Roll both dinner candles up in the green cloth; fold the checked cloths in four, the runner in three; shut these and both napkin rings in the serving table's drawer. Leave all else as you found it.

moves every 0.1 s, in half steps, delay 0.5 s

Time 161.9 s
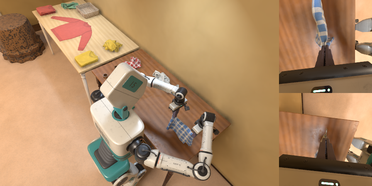C550 R602792402495600507418500442003e584745328 L572791441501600499418500443002e507734478

hold
R497502510 L497504510
R491506521e503494510 L495508519
R492510524 L495510519498500499500
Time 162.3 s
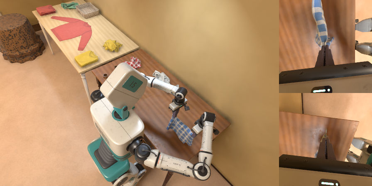C550 R602792402495600507418500442003e584745328 L572792441501600499418500443002e507734478

R494510521 L497510513
R495512514 L498512509498500499500
R497512508 L499512504
R500512500 L501512498497500498500
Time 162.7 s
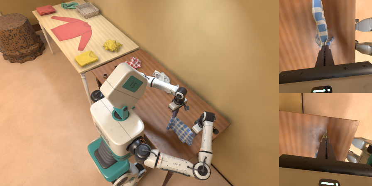C550 R601793404495600507418500442003e584745329 L572792442501600499418500443002e506734479

R502512494501500498500 L503512492
R505514486 L503514487497500498500
R507516480 L505514481498500496500
R507516478503502500500 L507516478496500495500
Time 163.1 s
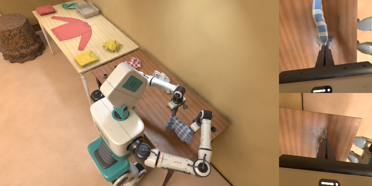C550 R600795408495600507418500442003e585745332 L572795445502600497418500443002e505736483

R507516478 L508518476
R504516478501500498500 L505518476496500495500
R501518478 L501516478496500495500
R499518482 L499518482496500495500
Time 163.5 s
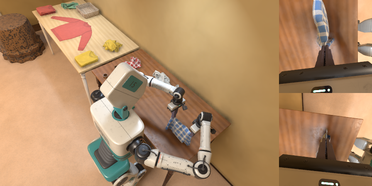C550 R601798405496600507418501442003e585746330 L572797443504600495418500443002e505737483

R497520480501500498500 L496520482498500496500
R493522480502500497500 L495522481498500496500
R491522478502500497500 L491522478499500494500
R489522479 L487522477
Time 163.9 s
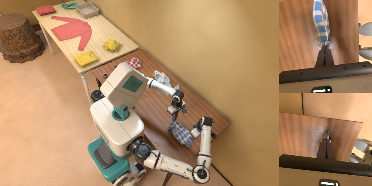C550 R602802401496600509418502443003e583748325 L573801438507599493418502443002e505739483

R486524479502500497500 L486524479501500496500
R484524478 L486524479499500494500
R483524479502500497500 L483524479
R483524482 L482524481500500497500
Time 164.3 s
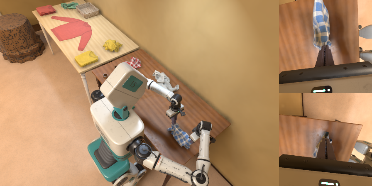C550 R601806396498599510418504443003e581749319 L573806434511599492418504442002e505742484

R482524481502500497500 L481524483501500496500
R481524483502500497500 L481524483502500494500
R481524483502500497500 L481524483
R481524483502500497500 L481524483502500497500
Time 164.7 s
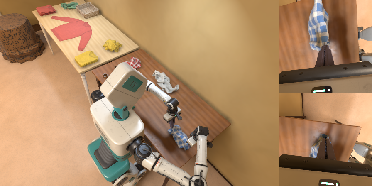C550 R597812391501599512418507443003e576750311 L569811429514599492419507442002e504745486

R479524481502500497500 L479524481502500497500
R477526480502500497500 L477524480502500497500
R479526481502500497500 L477524480502500497500
R477524480502500497500 L477526480502500497500
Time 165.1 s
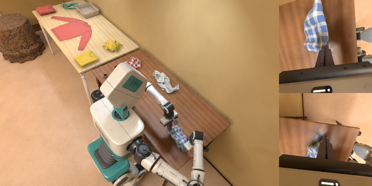C550 R594817388503599513418510443003e573751307 L565816425518598493419510443002e504746486

R477524480502500497500 L477526480502500497500
R476526479502500497500 L477524480501500496500
R475526481504500495500 L475526481502500494500
R475526481 L473526479504500495500
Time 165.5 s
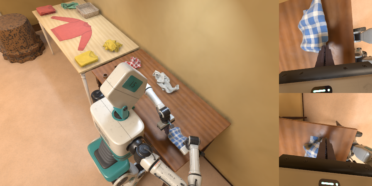C550 R589822384505599515419513443003e569751301 L561821421520598495419513443002e504748486

R475524481504500498500 L475524481
R484514488 L486514489501500498500
L495506496
hold
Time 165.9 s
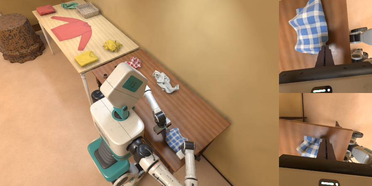C550 R584828379508598517419517444003e564750296 L556827417523597496420517443002e505750485

hold
hold
hold
R500502500498500499533 L500500500500500500534
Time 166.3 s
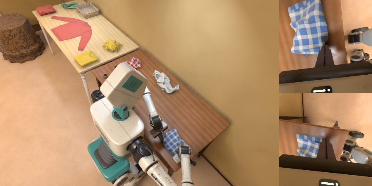C550 R580832376510598519419519444003e559748292 L551831414526597498420520443002e506752483

L500502500
R498498499500500500500 L500498500
R500490497 L498490499
R498480496 L494480498
R496474495 L493474500
R496472495 L493472500
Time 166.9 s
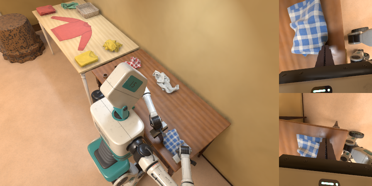C550 R580832376510598519419519444003e559748292 L551831414525597498420520443002e506752483

R499474494 L494474501
R502476497499500502500 L495476506500500503500
R507478498496500505500 L496478512498500506500
R511482499495500506500 L496480522496500505500
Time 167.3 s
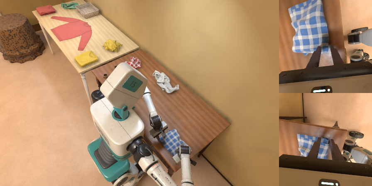C550 R579829376510598519419519444036e558748291 L551828413526597498420520443036e505750484

R514482501496500505500 L493482532496500505500
R516480502495500506500 L488482541497500508500
R520480503495500506500 L488482549497502508500
R524482505495500506500 L486484557497502508500
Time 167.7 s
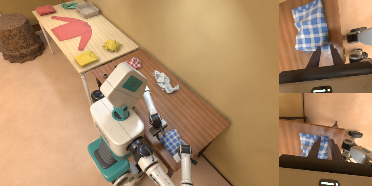C550 R579824375510598519419519444036e556747290 L549823414525597498420519443036e505748484

R526484505492500507500 L484484563496500509500
R531484506492498507500 L484484571496500509500
R535484507494498508500 L484484576497500510500
R537484508494500508500 L485484582497500510500
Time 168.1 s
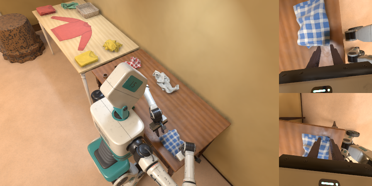C550 R582820375505599515419513443036e559748292 L548819420521598495419514442036e501746491

R535486507495500506500 L484486581496500509500
R522492504495500504500 L488494551
L497498518
hold
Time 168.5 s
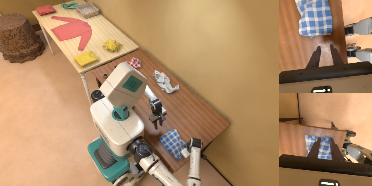C550 R589815376499599510419505442036e567749299 L544815436514599491418506443036e490745504

R500500500
hold
hold
R480510503501500498503 L511512463504502501503e532492474
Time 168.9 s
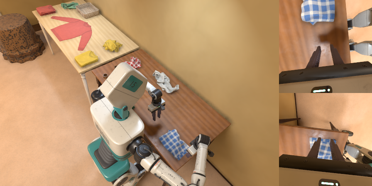C550 R595813377495600507419499442036e570750303 L541813450509599489418501443036e482745510

R460520507502500497504 L520522427507502500504
R452526506504500495500 L523526414509502502500
R454524508502498497506 L521524420507502500506
R458524508502498497500 L519524429507500500500
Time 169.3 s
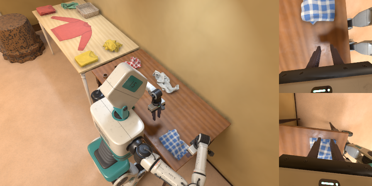C550 R595813377495600506418499442036e571750303 L542813450509599489418501443036e483745510

R463524509502500497500 L517524435506500499500
R470522507502500497500 L515524444506502499500
R474520505501500498504 L512522454506502499504
R479520504501500498500 L510520467506500499500
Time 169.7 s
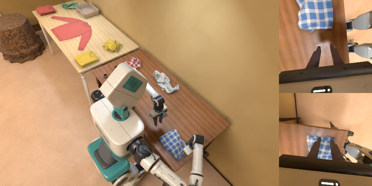C550 R588816378497600508418502442039e569751301 L545816437508599493417503444036e493744501

R489520504 L509520479506500499500
R495520504501498498500 L506522489
R496520502 L504520495
R499520502 L501518498
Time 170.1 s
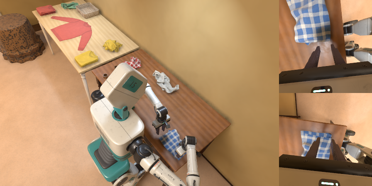C550 R580821380500600509419506442042e568751300 L549822423507600498417505445042e504746487

R500520500 L501518498
R502518501 L501520498
R500516503e505498504 L503518500
R500518503e505496504 L503516500
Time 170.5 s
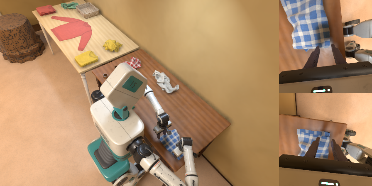C550 R577826381501600510419507441046e568752300 L551826418507600502417507445046e507748480

R503516502 L502516501
L502510501
hold
R500500500
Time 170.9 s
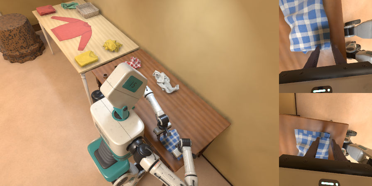C550 R577830381502599510419507441046e568753300 L551830417507600502417507445046e508750479

hold
L500500500
R500502500 L500502500
R500504500 L500506500
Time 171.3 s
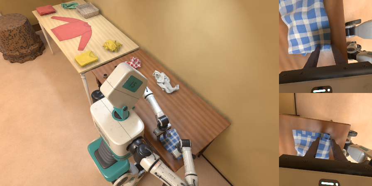C550 R577833382501599510419507441046e569753301 L551834417507600502417507445046e508752479

R500506500 L500506500
R500506500 L500506500
R500506500 L500506500
R502506501 L500506500
R502506501
hold
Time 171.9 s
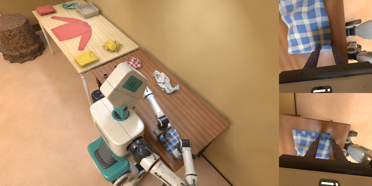C550 R577834382501599510419507441046e569753301 L551834417507600502417507445046e508752479

hold
hold
hold
hold
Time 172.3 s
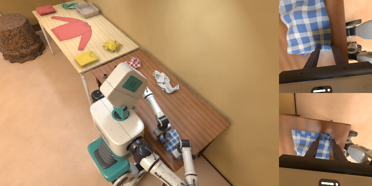C550 R577835382502599510419507441046e569753301 L551835418507600502417507445046e508752479

hold
R502506501502500501492 L502506501500500500492
R505504504 L504506501
R506504505501500498485 L508506503500500500484
R506504505 L509506504
R506504505500500500492 L512504507500500497476
R508506506 L506504505
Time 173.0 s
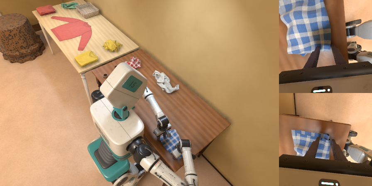C550 R577835382501600510419507441046e569753302 L551835418507600502417507445046e508753479

R506506505500500500492 L506506505501500498492
R506504505 L508506506
R508504503499500502492 L508506506500500500492
R509506504499500502492 L508506506499500502492
